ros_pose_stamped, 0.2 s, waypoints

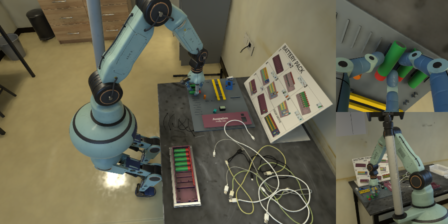R 383 179 39, 0 0 -100, -1 100 0, 23, tips 0 -21 146, 16 9 145, -16 10 145. Base. Camera 213 -659 880, 1 64 -77, 100 -6 -5
pose: {position: {x: 0.3828, y: 0.1790, z: 0.0385}, orientation: {x: 0.006, y: -1.000, z: 0.000, w: 0.001}}
gripper: {position: 0.0228}
thumb: {thumb_x: 0.0000, thumb_y: -0.0209, thumb_z: 0.1459}
index: {index_x: 0.0158, index_y: 0.0094, index_z: 0.1453}
middle: {middle_x: -0.0161, middle_y: 0.0101, middle_z: 0.1452}
base: {forward: 0.0000, left: 0.0000, turn_left: 0.000}

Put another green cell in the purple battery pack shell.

pose: {position: {x: 0.3684, y: 0.1204, z: 0.0889}, orientation: {x: 0.002, y: -1.000, z: 0.000, w: 0.002}}
gripper: {position: 0.0079}
thumb: {thumb_x: 0.0000, thumb_y: -0.0149, thumb_z: 0.1439}
index: {index_x: 0.0145, index_y: 0.0059, index_z: 0.1444}
middle: {middle_x: -0.0153, middle_y: 0.0062, middle_z: 0.1444}
base: {forward: 0.0000, left: 0.0001, turn_left: 0.000}
